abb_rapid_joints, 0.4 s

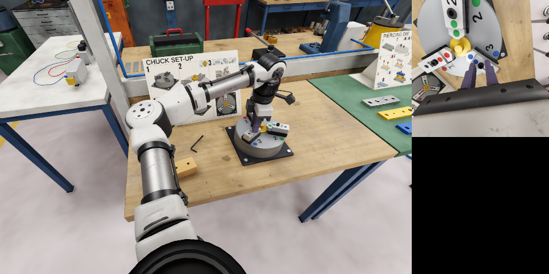R joints -11 92 80 93 -93 -100 20, 683 -313 123, 0 0 -100, -98 22 0, 21. Torso joints 633. Base. Head -14 46. Camera 248 -19 576, 68 -17 -72, -24 -97 0
MoveAbsJ [-10.8,92.5,80.4,92.7,-92.7,-99.6,20.3], vmax, fine, tool0;
g_MoveTo 20.5;
Set_torso [633.3];
Set_base [0.0,0.0,0.0];
Set_head [-13.9,45.9];

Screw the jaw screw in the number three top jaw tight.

MoveAbsJ [-10.8,92.4,80.6,92.5,-92.8,-99.5,-35.3], vmax, fine, tool0;
Set_torso [635.9];
Set_base [0.1,-0.1,0.0];
